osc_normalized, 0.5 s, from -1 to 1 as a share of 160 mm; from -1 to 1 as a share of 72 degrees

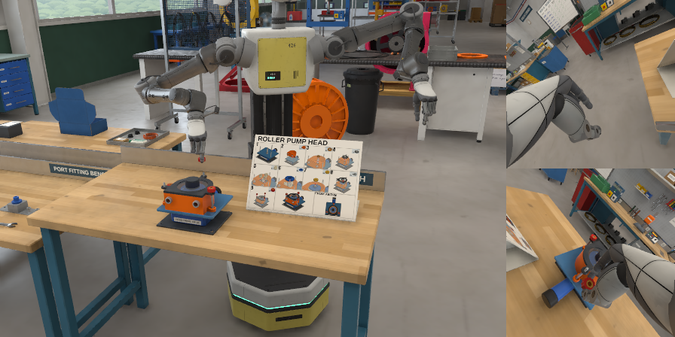R 409 -393 1047, 0 0 -100, 100 -9 0, 12, tips 16 32 133, 17 71 135, 7 49 68, -11 47 60. L 486 477 1160, 0 -1 -100, -100 0 0, 24, tips 14 -23 134, 16 -79 135, 7 -47 80, -11 -44 72. Base. Camera 2111 -485 1638, -92 16 -35, 18 98 -2

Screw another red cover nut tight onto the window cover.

[0.486, -0.538, 0.160, -0.001, 0.002, -0.195, 1.00, 0.000, 0.000, 0.000, 0.000, 0.000, 0.000, 0.000, 0.000, 0.000, 0.000, 0.000, 0.000, 0.001, -0.002, 0.001, 0.000, 0.000, 0.000, 0.53, 0.000, 0.000, 0.000, 0.000, 0.000, 0.000, 0.000, 0.000, 0.000, 0.000, 0.000, 0.000, 0.000, 0.000, 0.000]
